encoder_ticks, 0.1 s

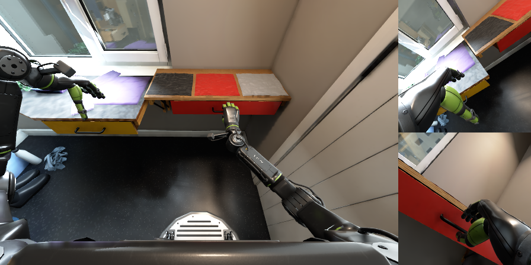R joints 26 22 -42 89 -53 -38 85, 643 -135 60, 82 1 -57, 57 -1 82, 35, tips 15 22 124, 21 72 125, 4 72 125, -12 73 122, -28 75 110. L joints 47 57 -10 108 60 -101 21, 480 383 239, 0 0 -100, -100 0 0, 96, tips 15 12 123, 21 -106 124, 4 -106 125, -13 -107 122, -28 -104 102. Torso joints 241. Base. Head 0 50. Camera 98 1 543, 64 0 -77, 0 -100 0
2349,2296,1569,3064,1441,1611,3010,35,15,22,124,21,72,125,4,72,125,-12,73,122,-28,75,110,2584,2701,1931,3276,2727,901,2286,96,15,12,123,21,-106,124,4,-106,125,-13,-107,122,-28,-104,102,241,0,0,2048,2048,2617

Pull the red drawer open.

2357,2285,1573,3035,1426,1626,3026,36,15,21,124,21,73,125,4,72,125,-12,73,122,-28,74,110,2584,2701,1931,3275,2727,901,2286,96,15,12,123,21,-106,124,4,-106,125,-13,-107,122,-28,-104,102,241,0,0,2048,2050,2617
